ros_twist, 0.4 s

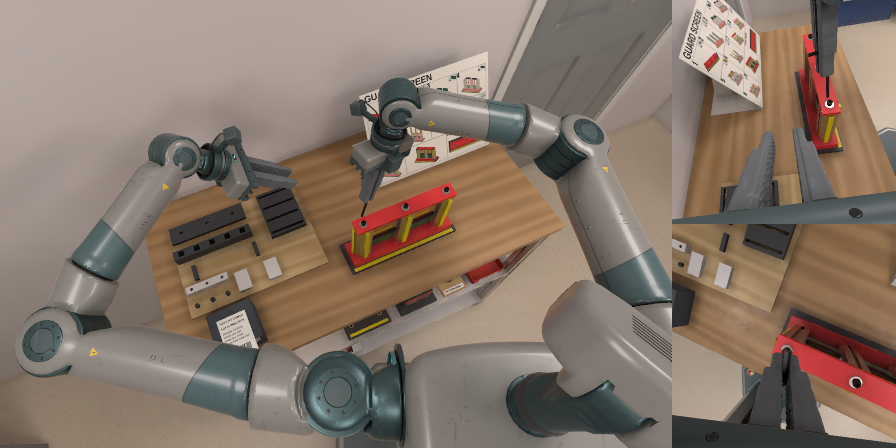R 511 182 297, -14 18 -97, 59 -78 -23, 5. L 524 360 352, 29 -64 -71, -91 -41 0, 22. Base. Camera 24 229 1084, 46 3 -89, 1 -100 -3

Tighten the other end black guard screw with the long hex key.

right_twist: {linear: {x: -0.015, y: -0.008, z: -0.040}, angular: {x: 0.00, y: -0.02, z: 0.00}}
right_gripper: {position: 0.000}
left_twist: {linear: {x: 0.000, y: 0.000, z: 0.000}, angular: {x: 0.00, y: 0.00, z: 0.00}}
left_gripper: {position: 0.022}
cmd_vel: {linear: {x: 0.000, y: 0.000}, angular: {z: 0.000}}
